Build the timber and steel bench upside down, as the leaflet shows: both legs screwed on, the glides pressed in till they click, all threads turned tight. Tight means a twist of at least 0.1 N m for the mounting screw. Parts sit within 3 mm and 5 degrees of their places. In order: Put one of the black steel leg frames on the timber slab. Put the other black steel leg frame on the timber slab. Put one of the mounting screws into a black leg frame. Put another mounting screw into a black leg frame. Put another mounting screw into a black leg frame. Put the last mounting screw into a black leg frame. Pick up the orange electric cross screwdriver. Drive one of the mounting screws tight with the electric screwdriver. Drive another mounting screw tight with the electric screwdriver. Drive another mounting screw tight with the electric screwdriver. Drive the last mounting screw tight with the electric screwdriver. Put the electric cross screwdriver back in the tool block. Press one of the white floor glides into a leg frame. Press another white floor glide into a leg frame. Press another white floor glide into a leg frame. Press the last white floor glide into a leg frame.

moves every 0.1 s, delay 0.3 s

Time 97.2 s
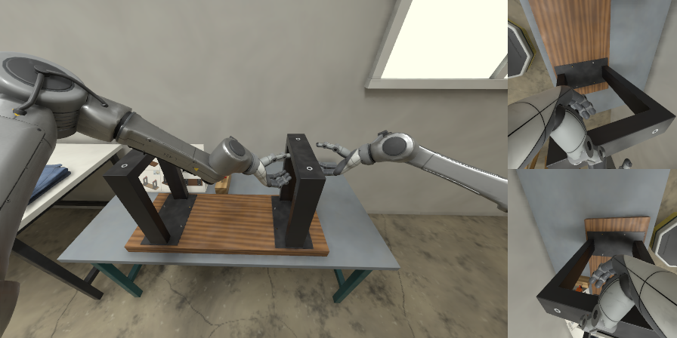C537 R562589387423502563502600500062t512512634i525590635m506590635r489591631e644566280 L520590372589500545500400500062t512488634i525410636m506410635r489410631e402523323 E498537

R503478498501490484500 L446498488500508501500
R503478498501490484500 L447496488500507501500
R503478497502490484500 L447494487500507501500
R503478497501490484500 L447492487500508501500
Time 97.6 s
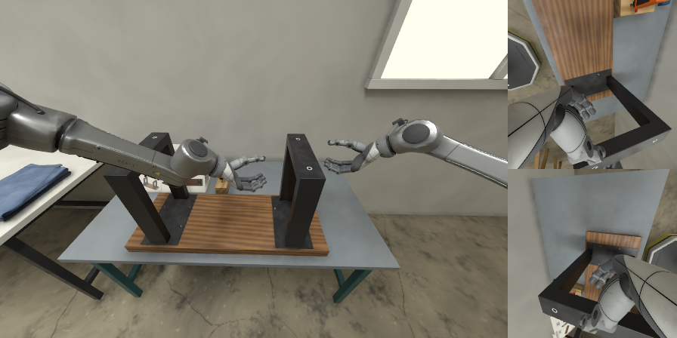C537 R568583385417515554520598502062t512512634i525590635m506590635r489591631e644558281 L498590367592501538501400500062t512488634i525410636m506410635r489410631e381525311 E498537

R503478497501489483500 L446490488500508501500e469498461
R503479497501489483500 L445489489500507502500
R504479497501490484500 L446487489500506502500
R505480497501491485500 L447485489500506503500
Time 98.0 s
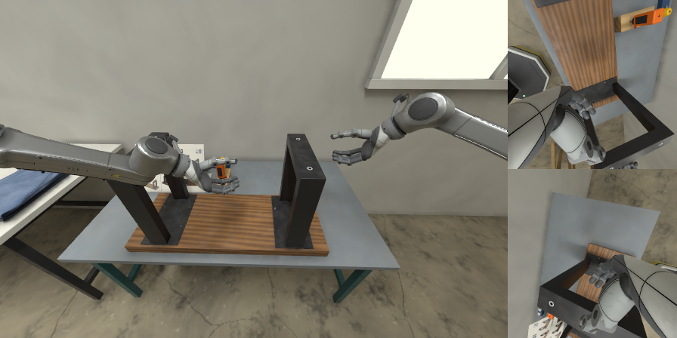C537 R570575383416535542541591508062t512512634i525590635m506590635r489591631e641551286 L475588361596503529503400500062t512488634i525410636m506410635r489410631e365525294 E498537

R506481496501491485500 L447483489500507504500
R507482495500490485500 L448480490500507504500
R508483495500491485500 L448478491501506505500e491494472
R509485495500491485500 L449476492501505506500e494493475
